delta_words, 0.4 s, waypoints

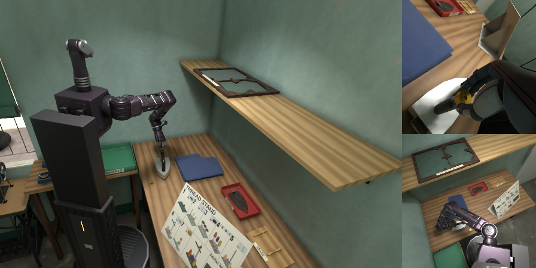R -196 882 1263, 0 100 0, 50 0 -87, 18, tips 12 23 104, 19 54 105, 5 53 105, -9 36 47, -18 35 43. Base. Camera 1048, 4 51 86, 100 -8 0

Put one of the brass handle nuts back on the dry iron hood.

R right 1 down 8 near 2 ccw 1 close 14t500512497i499495498m500493498r500500500l500500500 B500500500
